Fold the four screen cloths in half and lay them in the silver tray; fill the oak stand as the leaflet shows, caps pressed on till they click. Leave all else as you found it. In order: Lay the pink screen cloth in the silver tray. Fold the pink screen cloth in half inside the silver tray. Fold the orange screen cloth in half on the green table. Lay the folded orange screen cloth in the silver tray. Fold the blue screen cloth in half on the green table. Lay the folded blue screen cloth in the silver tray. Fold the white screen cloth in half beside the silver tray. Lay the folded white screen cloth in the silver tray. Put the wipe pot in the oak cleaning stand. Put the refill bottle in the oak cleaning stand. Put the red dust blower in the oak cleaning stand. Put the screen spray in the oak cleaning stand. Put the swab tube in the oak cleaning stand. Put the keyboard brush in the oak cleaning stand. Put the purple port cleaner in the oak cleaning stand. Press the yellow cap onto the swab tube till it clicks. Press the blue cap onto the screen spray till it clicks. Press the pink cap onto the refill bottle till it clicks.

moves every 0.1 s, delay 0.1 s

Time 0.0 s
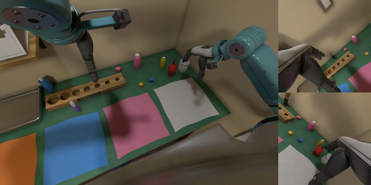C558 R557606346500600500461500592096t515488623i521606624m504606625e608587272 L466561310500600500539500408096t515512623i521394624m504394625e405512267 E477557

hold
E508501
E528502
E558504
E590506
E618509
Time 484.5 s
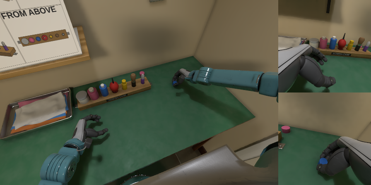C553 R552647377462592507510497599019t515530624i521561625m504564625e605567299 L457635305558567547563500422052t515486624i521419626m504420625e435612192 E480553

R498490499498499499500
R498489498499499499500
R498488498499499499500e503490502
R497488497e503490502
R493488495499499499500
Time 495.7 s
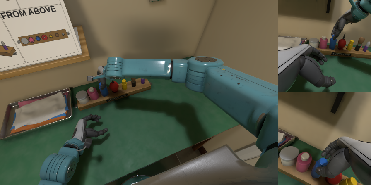C553 R452624354468594493470497595036t514521624i521572625m504573625e546570317 L457634305558567547563500422052t515486624i521419626m504420625e435612192 E480553

hold
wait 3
R500498500
R500496500
R500493499
R501491499
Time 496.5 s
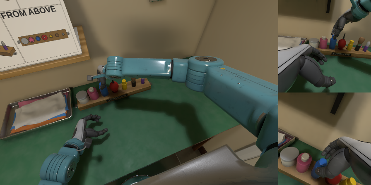C553 R452623354468594493470497595038t514521624i521573625m504573625e546570317 L457634305558567547563500422052t515486624i521419626m504420625e435612192 E480553

R501491499
R500492500
R500494500502499500500
R500495499504498499500
R500496499508498497500
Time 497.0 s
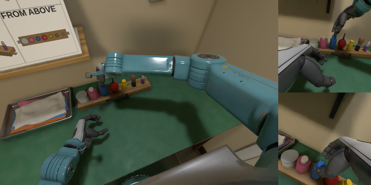C553 R452619354468595495469495595038t514521624i521573625m504573625e547568318 L457634305558567547563500422052t515486624i521419626m504420625e435612192 E480553

R500496499511497497500e499496502
R499496498513496497500t501500500
R500496499514496496500
R500497498514497496500
R500498498512497496500
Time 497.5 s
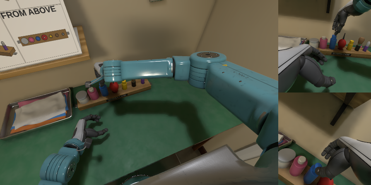C553 R452616354474596514462477590038t515521624i521573625m504573625e547567319 L457634305558567547563500422052t515486624i521419626m504420625e435612192 E480553

R500499499509498497500
R500500500506498498500
R500500500503499499500
R500500500
hold
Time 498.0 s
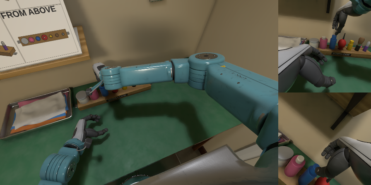C553 R452616354477594525458467585038t515521624i521573625m504573625e547568318 L457634305558567547563500422052t515486624i521419626m504420625e435612192 E480553

hold
Ri500501501
Rt515505501i501512501m500505502
Rt540526493i502534497m500518503
Rt550547477i504554483m500553496
Rt535561461i504550477m500568480
Rt500561455i503534477m500549480
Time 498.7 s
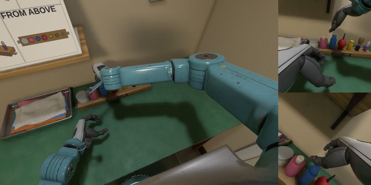C553 R452616354477594525458467585045t555544618i523609622m504598629e546568318 L457634305558567547563500422052t515486624i521419626m504420625e435612192 E480553

Rt487539470
Rt490514489i500502497m500509491
Rt499498502i497488511m500498501
Rt498485511i491460525m499461518
Rt488472513i491430525m500413506
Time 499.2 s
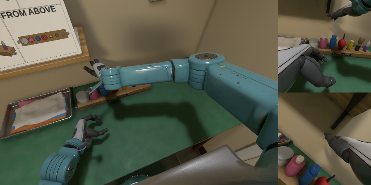C553 R452616354477594525458467585028t560600576i525637604m504648607e546568318 L457634305558567547563500422052t515486624i521419626m504420625e435612192 E480553

Rt475461507i495425512m502408468
Rt468460495i499450500m503442450
Ri501478497
Rt487484495i500496499
Rt493496497i500497499m500499496
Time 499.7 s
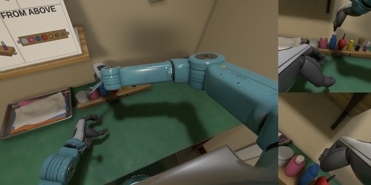C553 R452616354477594525458467585000t529551584i517551625m506544578e547568318 L457634305558567547563500422052t515486624i521419626m504420625e435612192 E480553

Rt497498498
R500501500m500500499
R501503499t499499499i500499500
R501504498
R501505498t499500499
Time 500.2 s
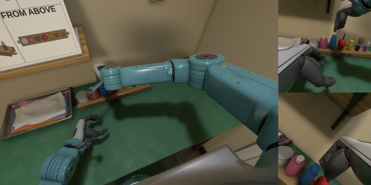C553 R452616354477594525458467585000t522545581i517548624m506543574e547568318 L457634305558567547563500422052t515486624i521419626m504420625e435612192 E480553

R501506498
R502506498
R502505499
R501504499
R500504499
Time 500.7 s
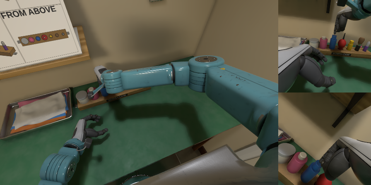C553 R453619353477594525459467585000t521545580i517548625m506543574e547570317 L457634305558567547563500422052t515486624i521419626m504420625e435612192 E480553

R500503499
R500503500
R501503500
R500503500
R500503500
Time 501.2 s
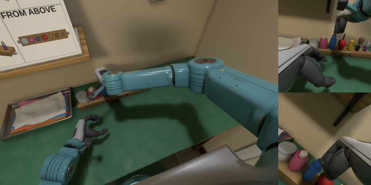C553 R453621353477594525459467585000t521545580i517548625m506543574e547571317 L457634305558567547563500422052t515486624i521419626m504420625e435612192 E480553

R500504500
R501505500i500499500
R501506500
R501507500
hold
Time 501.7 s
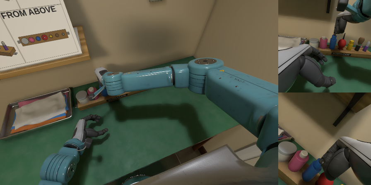C553 R453621353477594526459467585000t521545580i517547624m506543574e547572317 L457634306558567547563500422052t515486624i521419626m504420625e435612192 E480553

R501508499
Ri500501500
hold
R501508500
Ri500502501
hold
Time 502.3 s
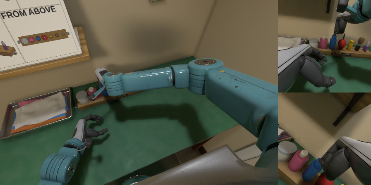C553 R453621353476594526459466585000t521544580i517547624m506543574e547572317 L457634306558567547563500422052t515486624i521419626m504420625e435612192 E480553

hold
Ri499500500
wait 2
R501507500i500499500
R500505500e498498501
R500503501
R500501500
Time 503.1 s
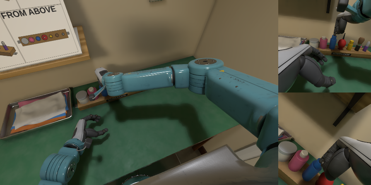C553 R453621353477594526459466585000t521544580i517549625m506543574e547571317 L457634305558567547563500422052t515486624i521419626m504420625e435612192 E480553

R500498500
R499496501
R499493501
R499492501
R500493501
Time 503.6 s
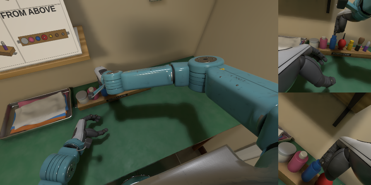C553 R453620353477594525458467585000t521544580i517548625m506543574e547570317 L457634305558567547563500422052t515486624i521419626m504420625e435612192 E480553

R500493501
R500494501
R500496501
R500498501
hold
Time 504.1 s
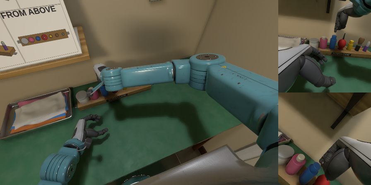C553 R453616354477594525458467585000t521544580i517548625m506543574e547569318 L457634305558567547563500422052t515486624i521419626m504420625e435612192 E480553

hold
hold
Rt500500503i500503501m500500501
Rt499499516i499517504m500501512
Rt497482537i500533504m499509531
Rt495454540i502548499m498537546
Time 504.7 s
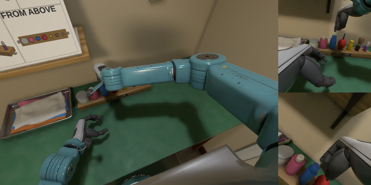C553 R453616354477594525459467585000t521544591i516559627m506543583e547568318 L457634305558567547563500422052t515486624i521419626m504420625e435612192 E480553

Rt495449525i504537497m499559536
Rt497463506i504527495m499551517
Rt499483498m500528502
Rt500493498m500510499
Rm500503499
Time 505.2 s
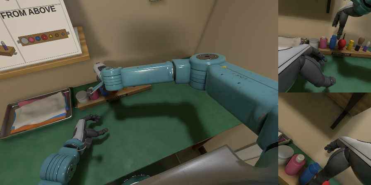C553 R453616354477594525458467585096t515490624i521604625m504604626e547568318 L457634305558567547563500422052t515486624i521419626m504420625e435612192 E480553

Rt500501500i500498500m500498499
R499501501498500500500m500497500
R499501502496501500500t500505501i500496500m500496500
R499502502495502501500t500507502i500501500m500499501
R500502502495502501500t500511502i501500500m500498500
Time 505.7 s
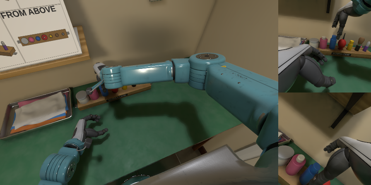C553 R453616354477595522459470586093t515492624i521598627m504602625e547568318 L457634305558567547563500422052t515486624i521419626m504420625e435612192 E480553

R500503502495501501500t500503500i501502499m500495500
R500502503494501501500t500502499i500501499m500496500
R499503502494502501500m500495500
R499503502494502500500t499503500i500498498m500495500
R500504502495501500500i500497498m500495500e498496501
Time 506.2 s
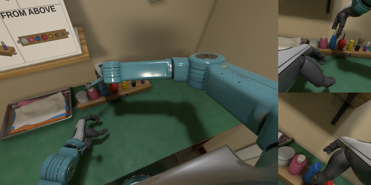C553 R452618355476596512463479590083t516499624i521595627m504597625e546568318 L457634305558567547563500422052t515486624i521419626m504420625e435612192 E480553

R500503501496500500500t500505500i500496498m500495500
R500503501496500500500i500499499m500495500
R500504500496501500500t500504500i500495500m500495500
R500505500496501501500t500501500i500499500m500499500
R500506500497500501500t500505500i500496500m500499500
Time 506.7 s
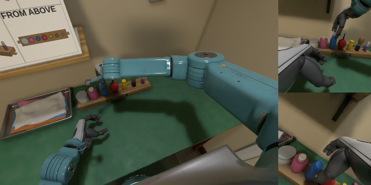C553 R452620355476597505464486592070t515504625i521589625m504589625e545567318 L457634305558567547563500422052t515486624i521419626m504420625e435612192 E480553

R500505501497500500500t500501500m500498500
R499504500497500500500t500504500i500495500m500495500
R499504500497501500500t500504500i500495500m500495500
R500505500497501500500i500495500m500495500
R500504500498500500500t500504500i500495500m500495500
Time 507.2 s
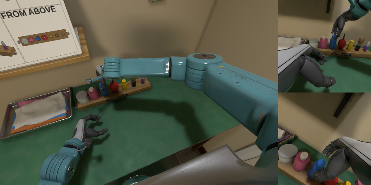C553 R452623355475597499464491593060t515509625i521583625m504584625e545568318 L457634305558567547563500422052t515486624i521419626m504420625e435612192 E480553

R500503501499500500500t500504500i500495500m500495500
R500502501499500500500t500504500i500495500m500495500
Rt500504500i500496500m500495500
Rt500504500
Rt500499500i501500500m500499500
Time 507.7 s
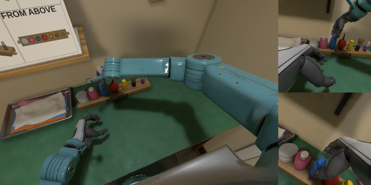C553 R452624355475597497464493593047t515515625i521576625m504576625e544568318 L457634305558567547563500422052t515486624i521419626m504420625e435612192 E480553

Rt500504500i500496500m500498500
Rt500502500i500498500m500498500
Rt500505500i500495500m500495500
Rt500505500i500495500m500495500
Rt500505500i500495500m500495500
Rt500505500i500495500m500495500
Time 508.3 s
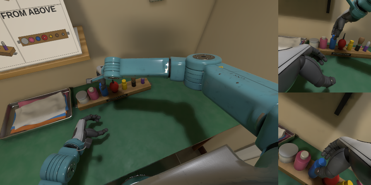C553 R452624355475597497464493593036t515520625i521571625m504571625e544568318 L457634305558567547563500422052t515486624i521419626m504420625e435612192 E480553

Rt500505500i500495500m500495500
Rt500505500i500495500m500495500
Rt500505500i500495500m500495500
Rt500505500i500495500m500495500
Rt499500500i500499500m500495500
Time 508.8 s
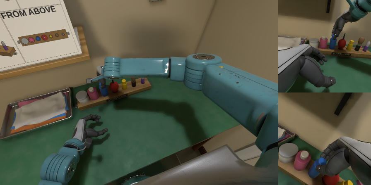C553 R452624355475597497464493593022t516527625i521564626m504563626e544568318 L457634305558567547563500422052t515486624i521419626m504420625e435612192 E480553

Rt500505499i500497499m500499499
Rt500512497i500494498m500498498
Rt501517495i500491497m500497498
Rm500496498
Ri499490497m500494498
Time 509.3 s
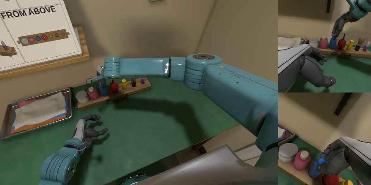C553 R452624355475597497464493593019t515528624i521562625m504562625e544568318 L457634305558567547563500422052t515486624i521419626m504420625e435612192 E480553

hold
hold
Rt502515496
Rt502516496
R500499500i499490497
R500498500m500494498
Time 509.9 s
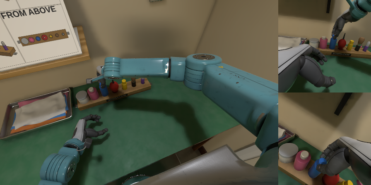C553 R452624355475597497464493593018t515529624i521561625m504562625e544568318 L457634305558567547563500422052t515486624i521419626m504420625e435612192 E480553

R500497500
R500497500
R500497500
hold
hold
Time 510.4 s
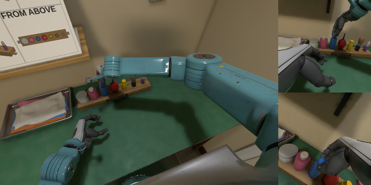C553 R452623355475597497464493593018t515529624i521562626m504562625e544568318 L457634305558567547563500422052t515486624i521419626m504420625e435612192 E480553

R500499500
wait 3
R500502500
R500503500
R500503499
R500502499
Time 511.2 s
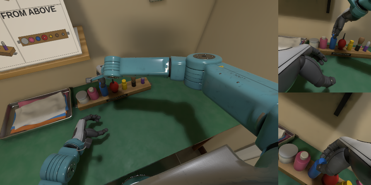C553 R452623355475597497464493593018t515529624i521562626m504562625e544568318 L457634305558567547563500422052t515486624i521419626m504420625e435612192 E480553

R500502500
hold
R500500500
hold
Rt501512496i500492497m501495498
Rt500504499i500497499m500498499
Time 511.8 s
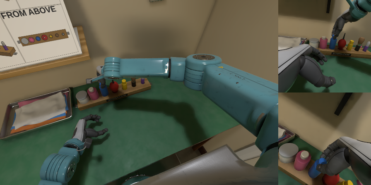C553 R452624355475597497464493593018t515529624i521562626m504562625e544569318 L457634305558567547563500422052t515486624i521419626m504420625e435612192 E480553

Rt500499500i500501500m500501500
Rt500499500i500502500m500502500
Rt500499500i500502500m500502500
Rt500498500i500502500m500502500
Rt500495500i500506500m500506500
Rt500492500i500509500m500509500
Rt500495500
